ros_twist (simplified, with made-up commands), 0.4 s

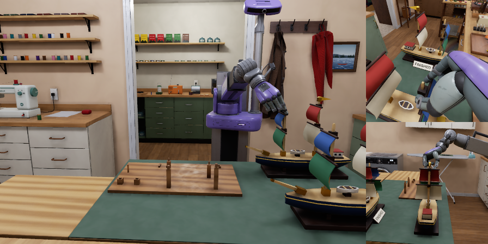R 665 325 254, -21 53 -82, 95 30 -5, 13, tips 15 25 122, 15 69 123, 6 36 86, -8 31 77, -18 32 69. Base. Camera 1688 287 406, -92 -33 -20, -34 94 0

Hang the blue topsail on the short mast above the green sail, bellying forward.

twist: {linear: {x: -0.043, y: -0.059, z: 0.058}, angular: {x: 0.00, y: 0.00, z: 0.00}}
gripper: {position: 0.013}
thumb: {thumb_x: 0.000, thumb_y: 0.000, thumb_z: 0.000}
index: {index_x: 0.000, index_y: 0.000, index_z: 0.000}
middle: {middle_x: 0.000, middle_y: 0.000, middle_z: 0.000}
ring: {ring_x: -0.002, ring_y: 0.002, ring_z: 0.003}
little: {little_x: 0.000, little_y: 0.001, little_z: 0.003}
cmd_vel: {linear: {x: 0.000, y: 0.000}, angular: {z: 0.000}}
